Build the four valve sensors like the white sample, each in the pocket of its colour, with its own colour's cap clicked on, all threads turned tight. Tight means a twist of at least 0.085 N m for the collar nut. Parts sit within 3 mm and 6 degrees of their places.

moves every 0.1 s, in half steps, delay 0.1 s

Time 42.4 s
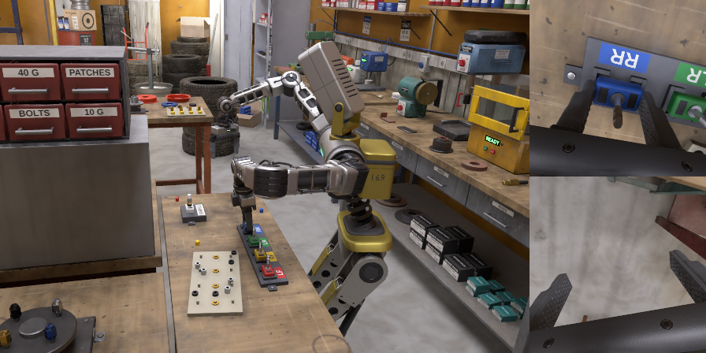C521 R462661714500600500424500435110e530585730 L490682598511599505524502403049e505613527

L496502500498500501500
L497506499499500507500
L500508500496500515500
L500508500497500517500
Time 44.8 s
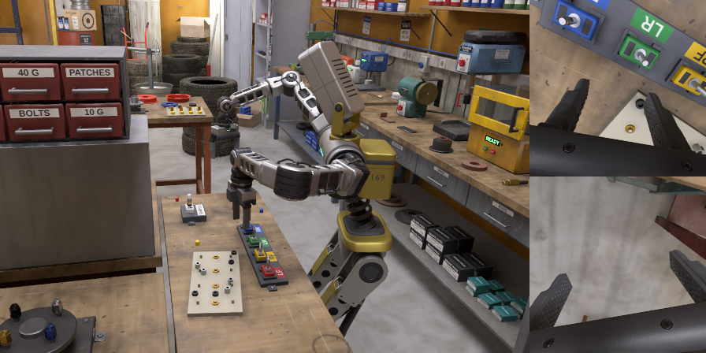C521 R462661714500600500424500435110e530585730 L484671574500600500549500413051e518607513

L482538429497478499500
L487536455498486501500
L493526477498492501500
L498512490
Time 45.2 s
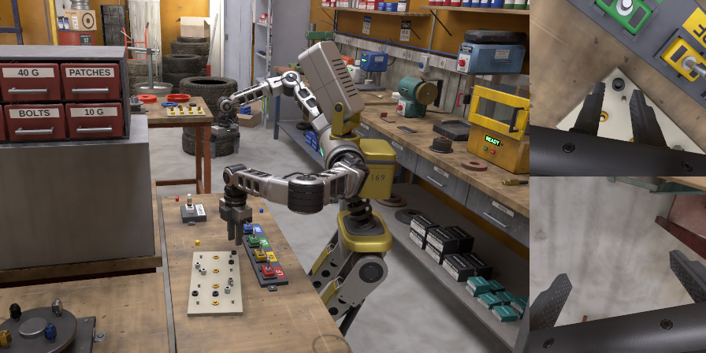C521 R462661714500600500424500435110e530585730 L481679561500600500561500421029e526613506

hold
hold
hold
L501508502
L501518502
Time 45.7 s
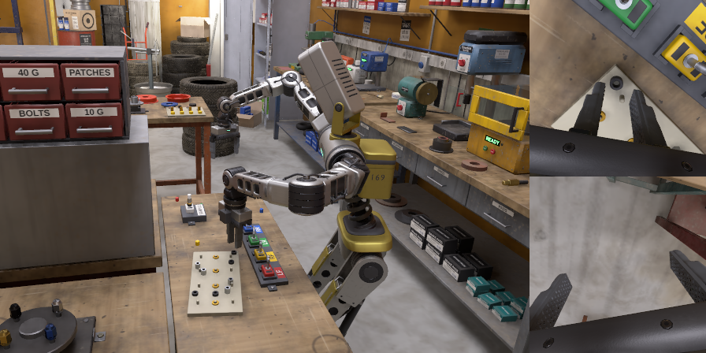C521 R462661714500600500424500435110e530585730 L481680560500600499562500421029e526614506

L498522501
L498518501
L500516500
L500516500
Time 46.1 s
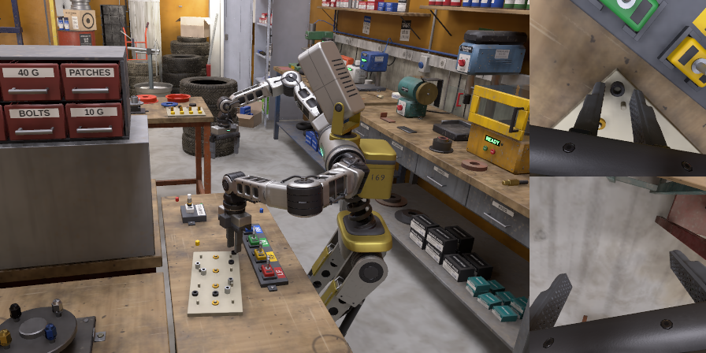C521 R462661714500600500424500435110e530585730 L480684560500600499562499421029e525615506

L500516500
L500514500
hold
L500502500
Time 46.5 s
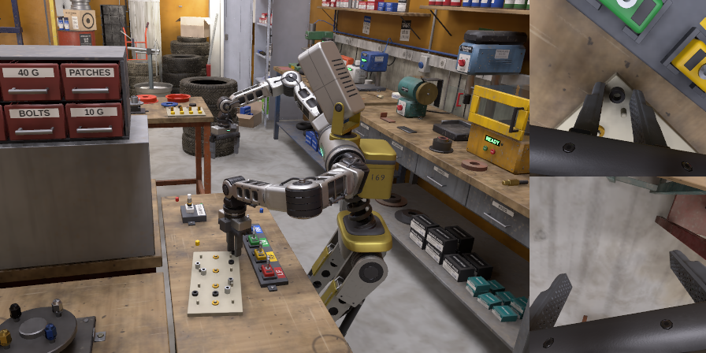C521 R462661714500600500424500435110e530585730 L480687560500600499562500421029e525616506

L500500500502500499471
hold
hold
hold
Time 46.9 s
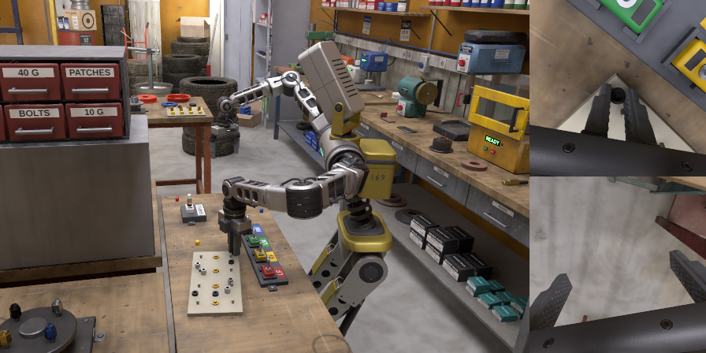C521 R462661714500600500424500435110e530585730 L480687560500600500562500421016e525616506

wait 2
L505484520
L512468543
L515456559e472474525
L517448569e465466534
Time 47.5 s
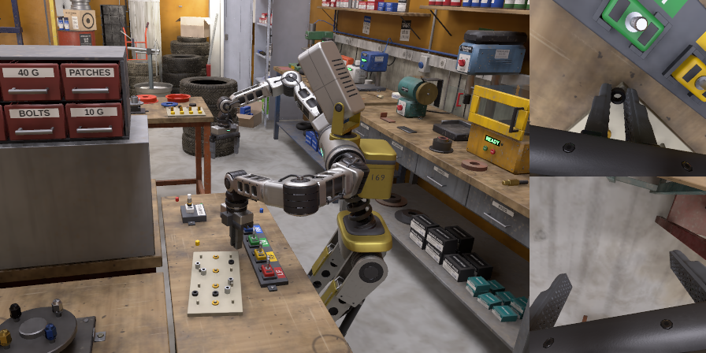C521 R462661714500600500424500435110e530585730 L482683566500600500562500421016e523615507

L517444574e462466540
L518444575500500500500e463466542
L520448575e464464546
L520452575
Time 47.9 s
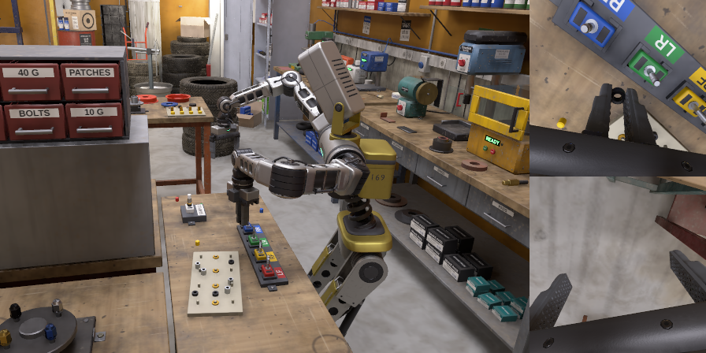C521 R462661714500600500424500435110e530585730 L486670583500600499562500421015e515607516

L517464569
L514480558
L509502538
L505518520
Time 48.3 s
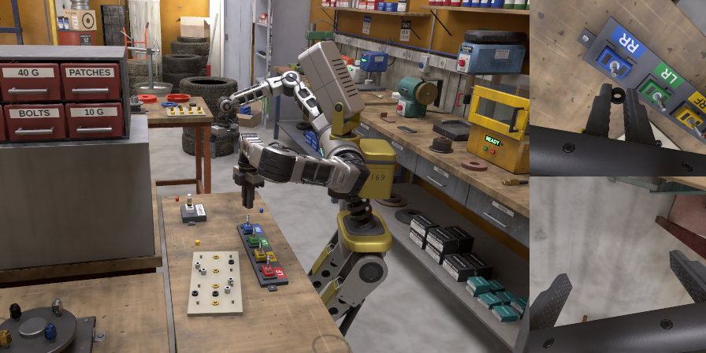C521 R462661715500600500424500435110e530585730 L490664597500600499562500421015e508601527

L503516505
hold
L500500500
hold
L500502500
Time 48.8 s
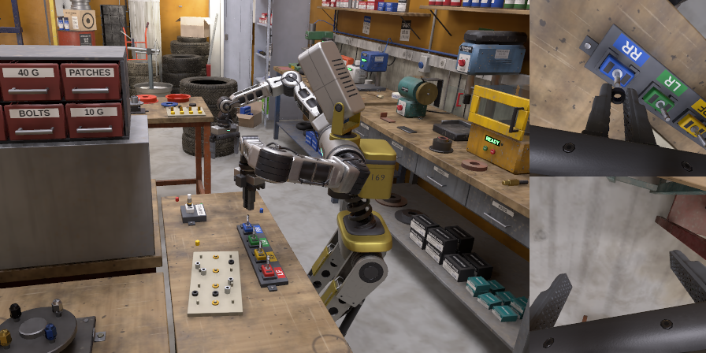C521 R462661714500600500424500435110e530585730 L490666598500600500562500421015e506602529

L500510500
L500518500
L500520500
L500520500
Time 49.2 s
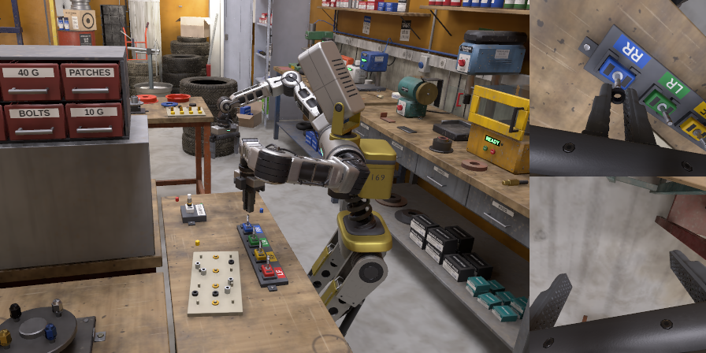C521 R462661714500600500424500435110e530585730 L490669598500600500562500421015e506603529

L500522500
L500524500
L500530500
L498534501
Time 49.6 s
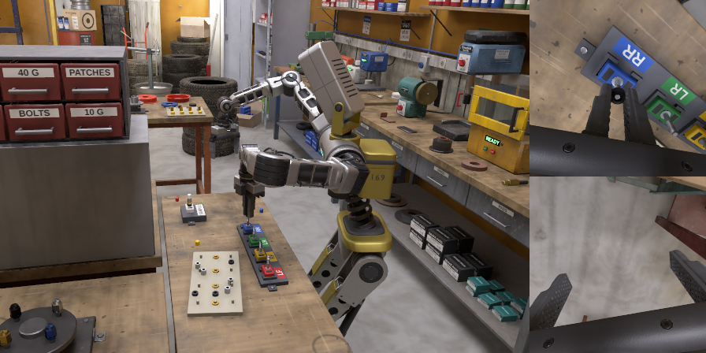C521 R462661714500600500424500435110e530585730 L490673598500600500562500421015e505606529

L500536500e495508507
L500534500e495508504
L500530500
hold
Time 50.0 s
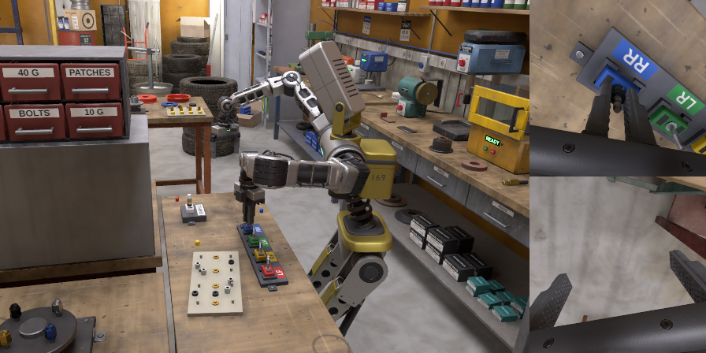C521 R462661714500600500424500435110e530585730 L490681598500600500562500421015e504608530

hold
hold
L500500500500500500514
hold
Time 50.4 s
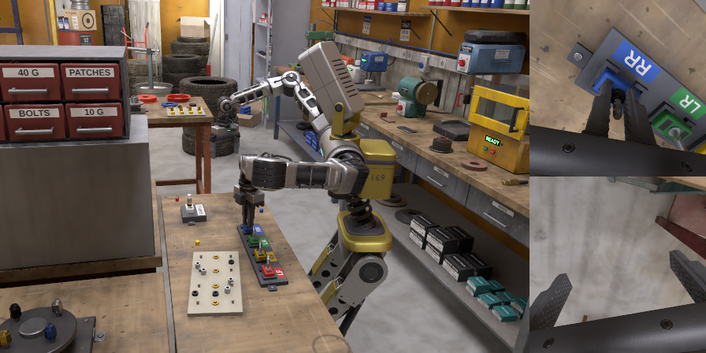C521 R462661714500600500424500435110e530585730 L490682598500600500562500421015e504609530

hold
hold
L500494500
L500472500
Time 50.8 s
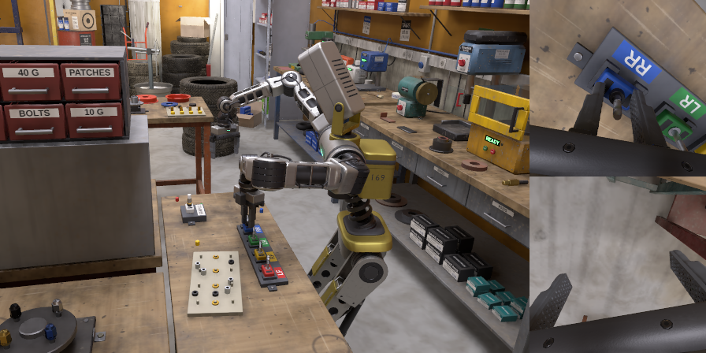C521 R462661714500600500424500435110e530585730 L490682598500600500562500421029e504609530

L499446498
L499434498
L497434495
L488452479
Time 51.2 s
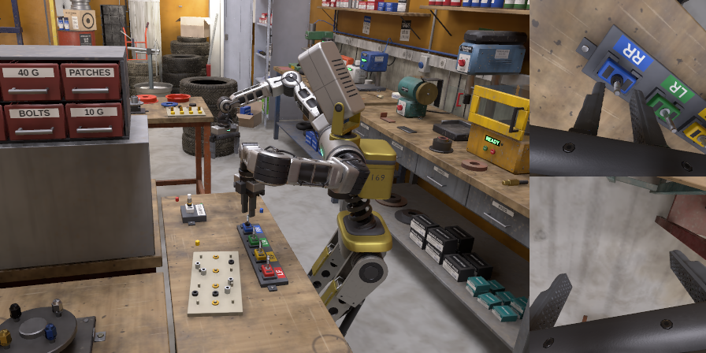C521 R462661714500600500424500435110e530585730 L490672598500600500562500421029e505605529

L478476458
L467500436
L458516420e536514450
L455524415
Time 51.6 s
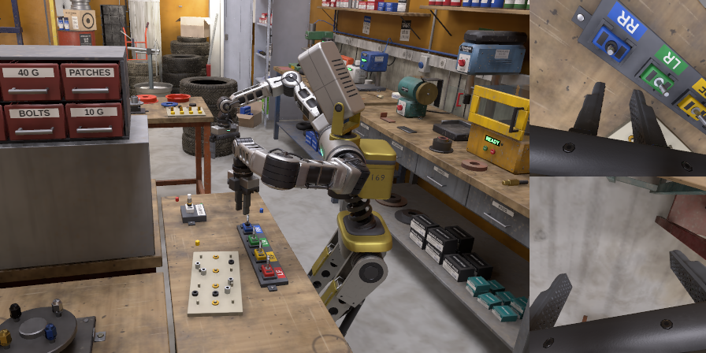C521 R462661714500600500424500435110e530585730 L485666589500600500562500421029e511604522

L455524415
L457526414
L458526416
L458528420
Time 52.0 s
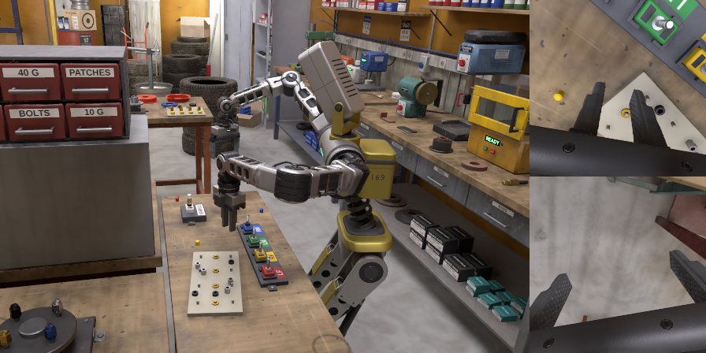C521 R462661714500600500424500435110e530585730 L474672568500600500562500421029e518609513

L462528430
L473528449
L486528471
L492518488
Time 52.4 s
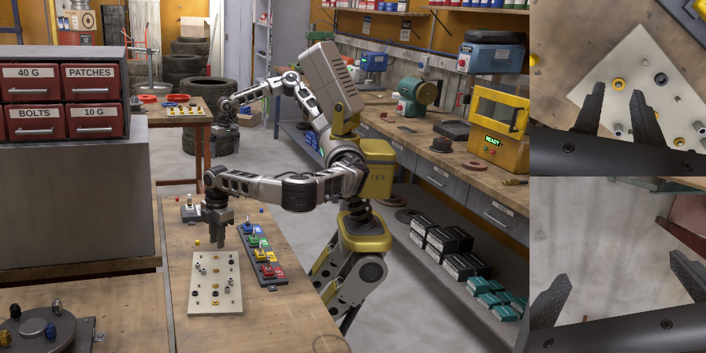C521 R462661714500600500424500435110e530585730 L467678554500600500562500421029e522613509

hold
hold
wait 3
L501498502
hold
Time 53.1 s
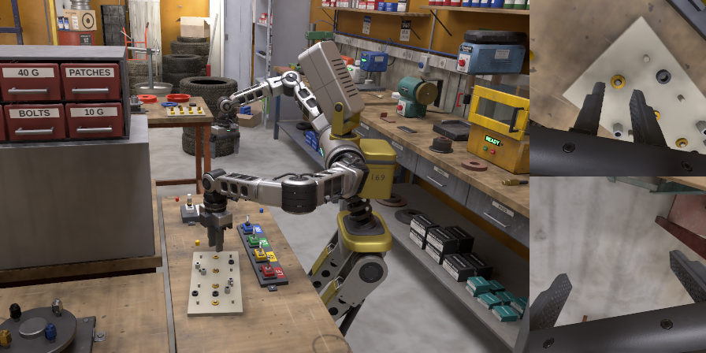C521 R462661714500600500424500435110e530585730 L467680554500600500562500421029e522614508

hold
hold
L500510500
L500520500
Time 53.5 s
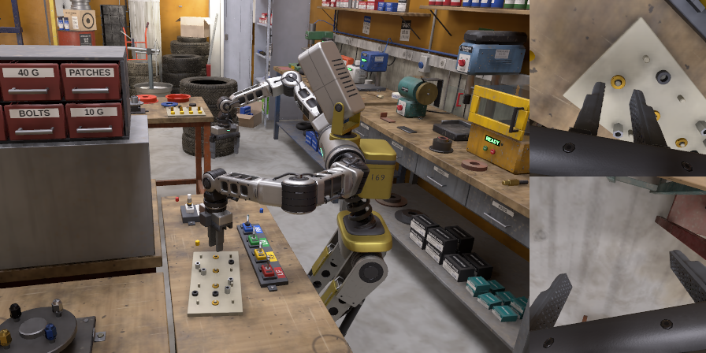C521 R462661714500600500424500435110e530585730 L467679554500600500562500421029e522614508

L500522500
L502520499
L502518499e500500500
L500516500e500498500
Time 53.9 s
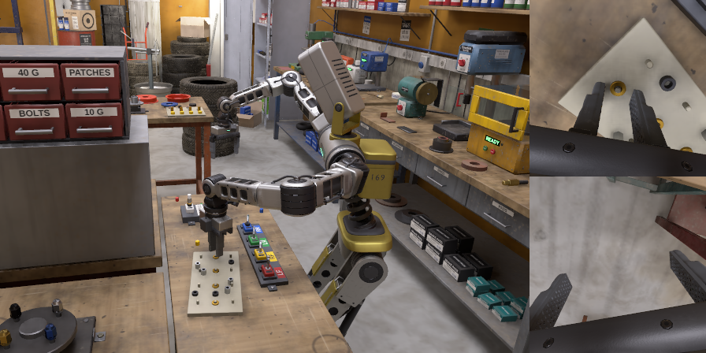C521 R462661714500600500424500435110e530585730 L467684554500600500562500421029e522616509

L498514501
L500516500
L500510500
hold
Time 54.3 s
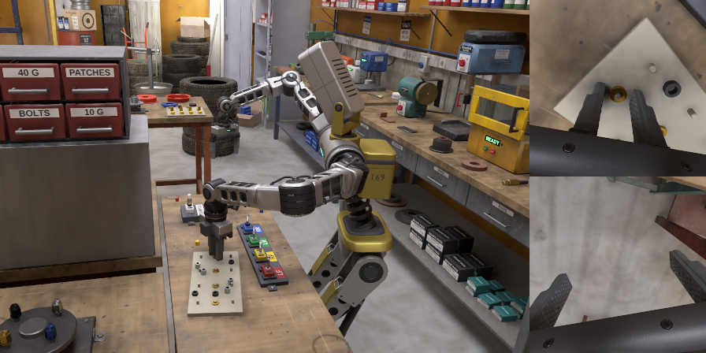C521 R462661714500600500424500435110e530585730 L467687554500600500562500421029e521616509

hold
L500500500500500500471
hold
hold
hold
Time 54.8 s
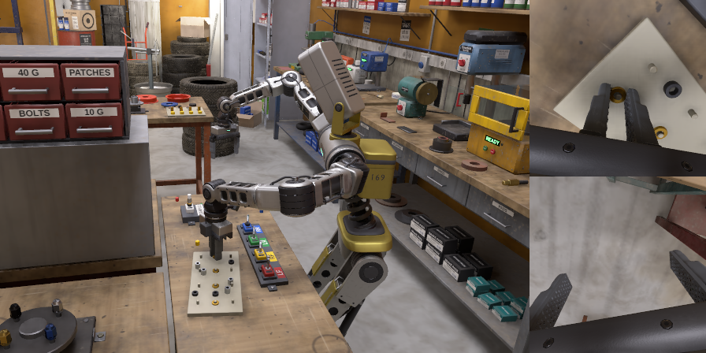C521 R462661714500600500424500435110e530585730 L467687554500600500562500421017e521616509

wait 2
L500474500
L501448502
L510442517
L520448537
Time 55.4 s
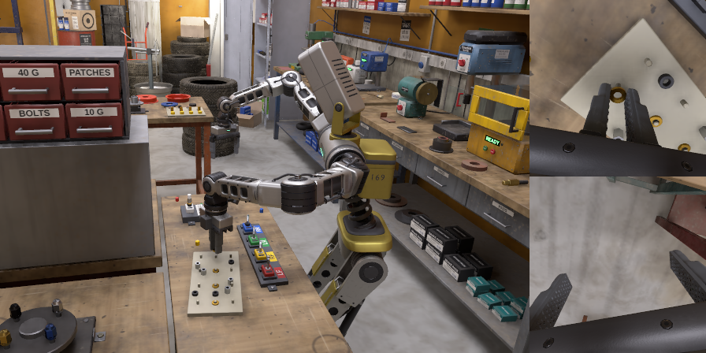C521 R462661714500600500424500435110e530585730 L467680554500600500562500421017e522615509

L531456561
L539466577e481476520
L545474585e474474528
L544476588e471476532
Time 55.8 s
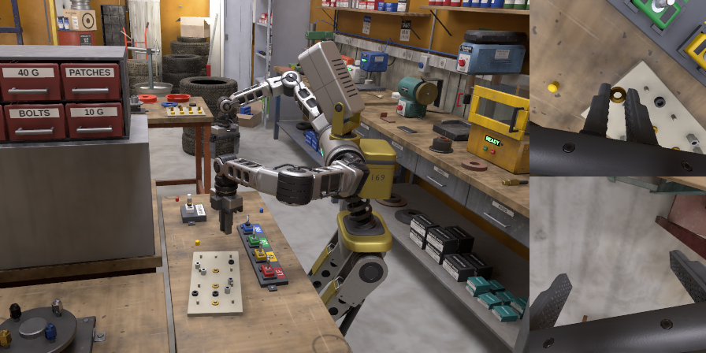C521 R462661714500600500424500435110e530585730 L475671569499600499562500421017e519610511

L544476588e466476541
L543476586e466474545
L542480580
L539486572
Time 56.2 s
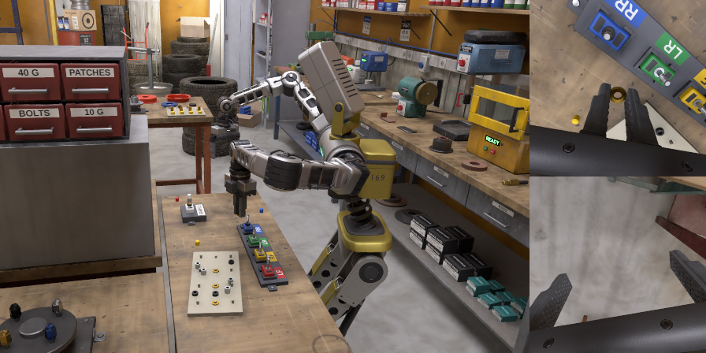C521 R462661714500600500424500435110e530585730 L484666588500600499562500421017e512604520

L528500553
L515512532
L507510514
hold
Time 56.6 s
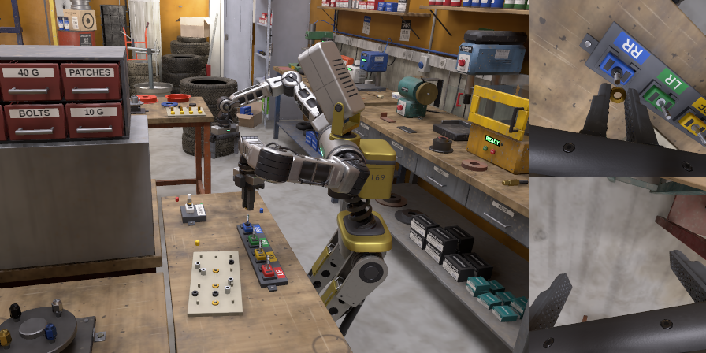C521 R462661715500600500424500435110e530585730 L490666598500600499562500421017e506602528

hold
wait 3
L499502498
hold
hold
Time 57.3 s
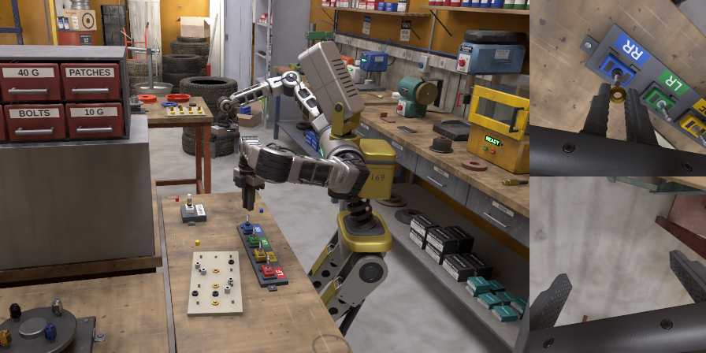C521 R462661714500600500424500435110e530585730 L490667598500600500562500421017e506602529

hold
L500508500
L503516501
L503520501
L501520502
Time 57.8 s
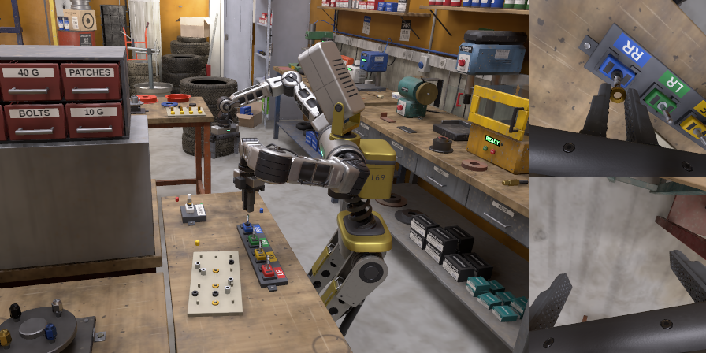C521 R462661714500600500424500435110e530585730 L490669598500600500562500421017e506603529

L501520502
L500520500
L500524500
L500530500
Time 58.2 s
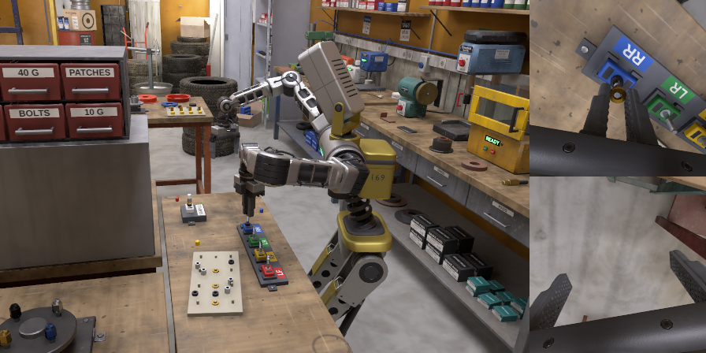C521 R462661714500600500424500435110e530585730 L490673598500600500562500421017e505605529

L500530500
L500526500e496508502
L500514500e498498505
L500504500e499498503
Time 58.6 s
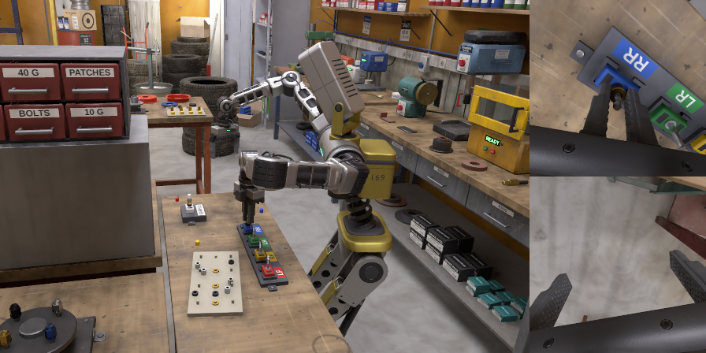C521 R462661714500600500424500435110e530585730 L490679598500600500562500421017e504608529

L500500500
hold
L500500500500500500512
hold
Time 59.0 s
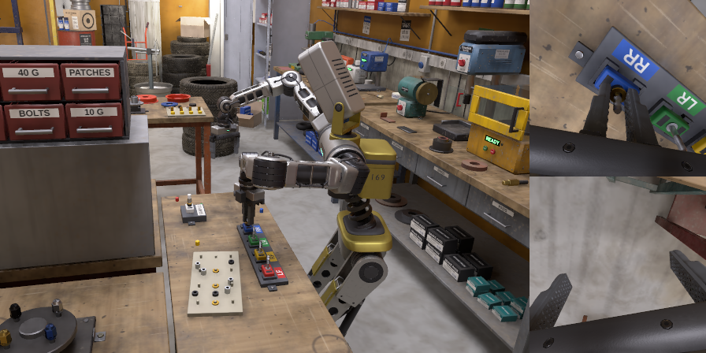C521 R462661714500600500424500435110e530585730 L490680598500600500562500421017e504608530

hold
hold
L500494500
L500470500
L498442501
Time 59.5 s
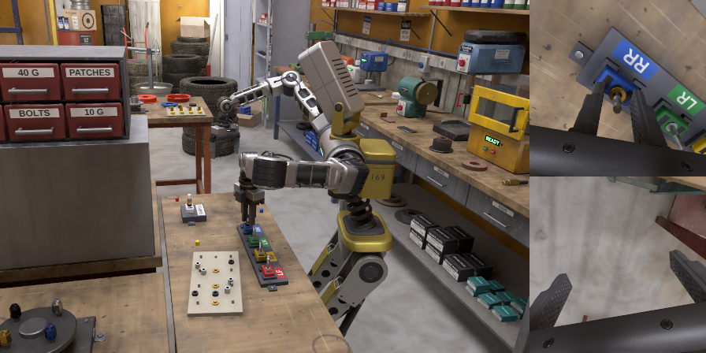C521 R462661714500600500424500435110e530585730 L490680598500600500562500421029e504608530

L499430498500498500500
L497434493500496500500
L483454475500486500500
L472478456500474500500
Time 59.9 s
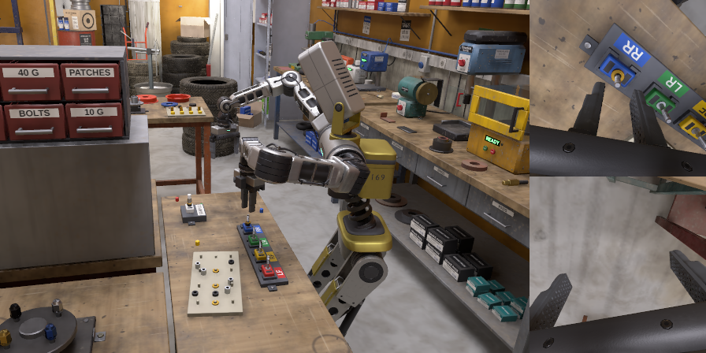C521 R462661714500600500424500435110e530585730 L490666598499600500563500422029e507602528

L465498441499468498500
L463510436500464500500e528508462
L462516434500462500500e527510465
L462516434500464500500e525514468
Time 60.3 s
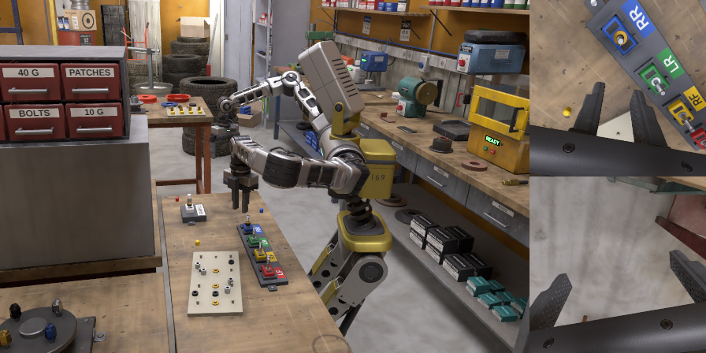C521 R462661714500600500424500435110e530585730 L483664586500600500579500439029e512603520

L462516434500464500500e523514474
L460516435498464501500
L460514435498464501500
L462514434500464500500
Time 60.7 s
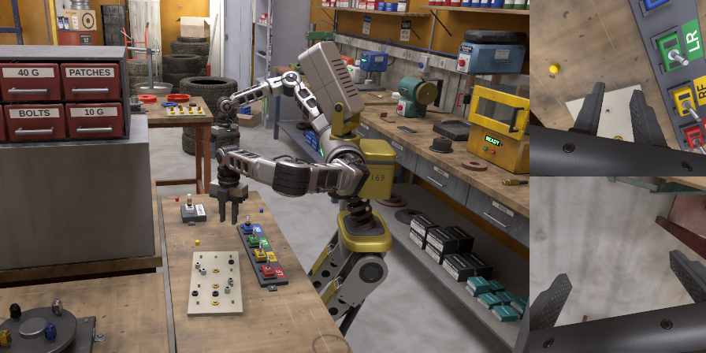C521 R462661714500600500424500435110e530585730 L474667571500600500593500463029e518606514

L462516434500462500500
L462516434498462501500
L461516437498464501500
L461516437500464500500
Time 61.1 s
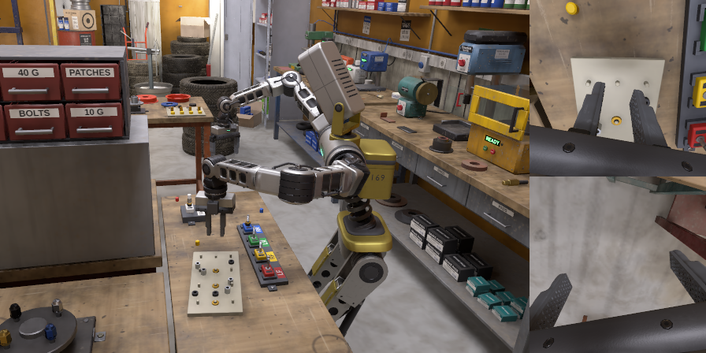C521 R462661714500600500424500435110e530585730 L466670558500600500599500488029e521609511

L463518436500464500500
L465520441498468501500e498502501
L475524457498476501500
L483524473501484502500
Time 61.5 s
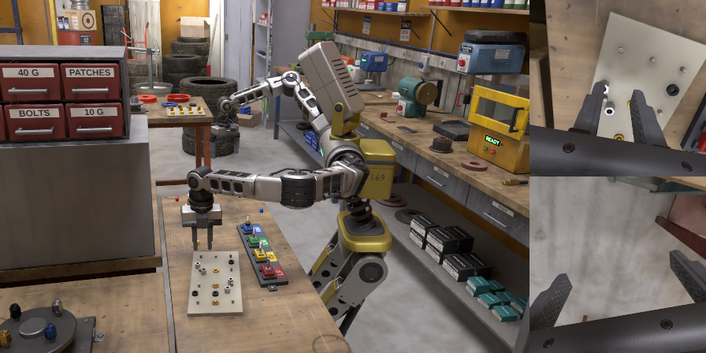C521 R462661714500600500424500435110e530585730 L457675542501600500598499518029e521611510

L491518486
hold
hold
hold
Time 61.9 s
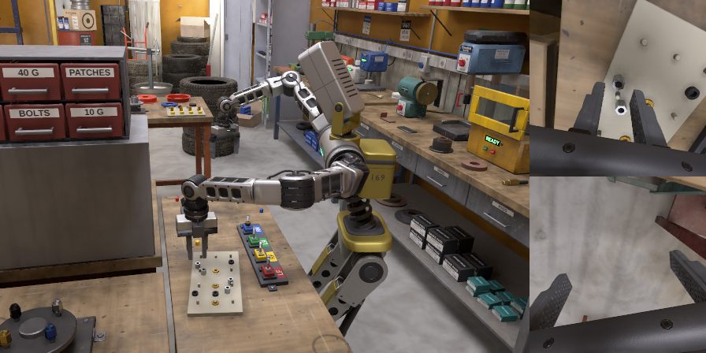C521 R462661714500600500424500435110e530585730 L455678538500600500597500526029e520613510

hold
L501510502
L501520502
L499524503
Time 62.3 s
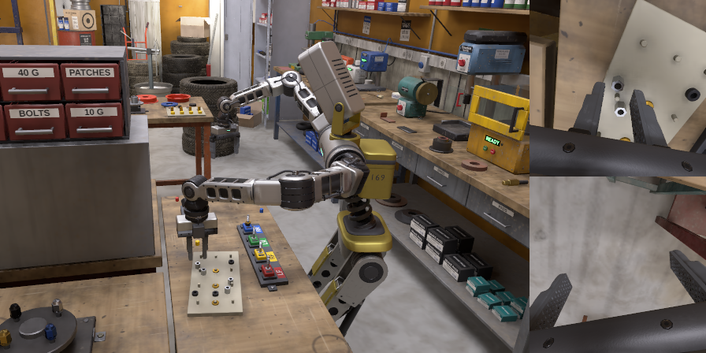C521 R462661714500600500424500435110e530585730 L455680539500600500597500525029e520613510

L499520503
L500518500
L500516500
L500516500
